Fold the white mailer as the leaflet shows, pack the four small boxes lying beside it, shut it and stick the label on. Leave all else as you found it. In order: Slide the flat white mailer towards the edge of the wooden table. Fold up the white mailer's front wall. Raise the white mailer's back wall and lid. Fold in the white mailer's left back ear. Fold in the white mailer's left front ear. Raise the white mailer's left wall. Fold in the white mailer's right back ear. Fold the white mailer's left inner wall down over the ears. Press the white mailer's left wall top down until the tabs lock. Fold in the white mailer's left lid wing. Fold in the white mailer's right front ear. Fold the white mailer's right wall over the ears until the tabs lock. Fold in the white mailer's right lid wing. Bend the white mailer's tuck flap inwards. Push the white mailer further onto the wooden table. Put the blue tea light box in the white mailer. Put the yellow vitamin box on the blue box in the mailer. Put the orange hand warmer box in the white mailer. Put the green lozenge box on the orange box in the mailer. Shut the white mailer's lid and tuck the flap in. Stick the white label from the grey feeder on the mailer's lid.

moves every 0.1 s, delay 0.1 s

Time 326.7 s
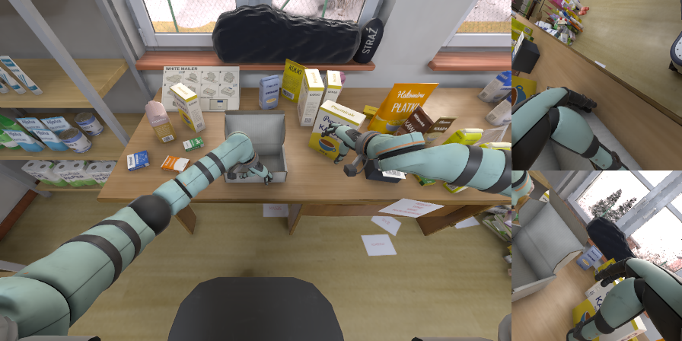C554 R557601346490594533472466590075t512495604i518583606m503583605e629553269 L502650350474595518404473507080t513512602i518411604m504409605e444598292 E500548

Re500528494
Re499537492
R499499499e496541492
Re492544492
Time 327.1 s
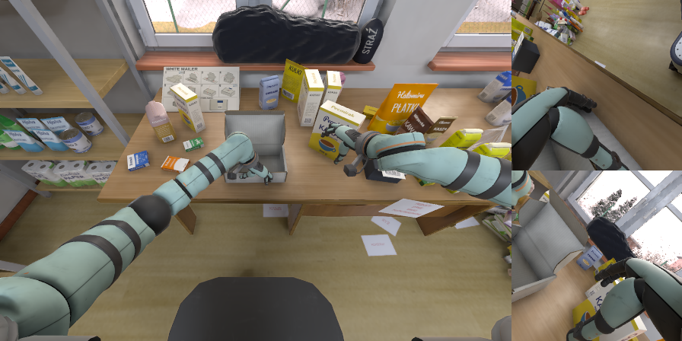C554 R557601346490594533472466590075t512495604i518583606m503583605e629563267 L502650350474595518404473507080t513512602i518411604m504409605e444598292 E500548

Re487547492
Re482550491
Re476551492
Re469551493
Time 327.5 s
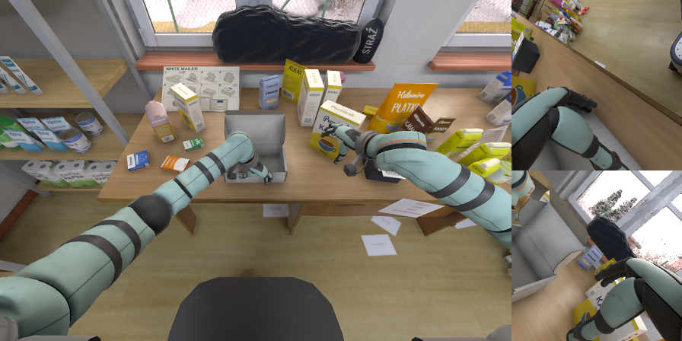C554 R557601346490594532472466590075t512495604i518583606m503583605e623583263 L502650351474595518404473507080t513512602i518411604m504409605e444598292 E500548

Re463549494
Re472533497
R499499499
R499498499
